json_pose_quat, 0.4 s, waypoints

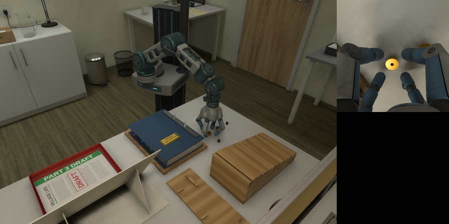R 333 526 778, 0 0 -100, 4 100 0, 50, tips 0 -35 157, 34 0 157, 0 34 157, -34 0 157. Base. Camera 1258 832 1597, -69 -41 -59, -51 86 -1
{"arm": {"position": [0.333, 0.526, 0.778], "rotation": [0.001, -0.019, -1.000, 0.000], "gripper": 0.050, "thumb": [0.000, -0.035, 0.157], "index": [0.034, 0.000, 0.157], "middle": [0.000, 0.034, 0.157], "ring": [-0.034, 0.000, 0.157]}, "base": [0.000, 0.000, 0.000]}

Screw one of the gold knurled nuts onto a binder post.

{"arm": {"position": [0.334, 0.526, 0.768], "rotation": [0.001, -0.019, -1.000, -0.001], "thumb": [0.000, -0.034, 0.157], "middle": [0.000, 0.035, 0.157]}}
